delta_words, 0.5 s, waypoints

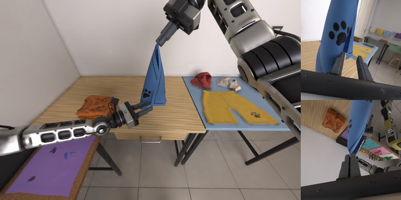R 36 81 398, -66 71 -25, 63 35 -69, 2. L -12 335 328, 86 0 51, 51 0 -86, 31. Base. Head 0 42. Camera 1330, 0 67 74, 100 0 0

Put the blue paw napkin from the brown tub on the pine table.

R tipaway 0 close 2 L left 3 down 1 away 9 B500500500 E500500
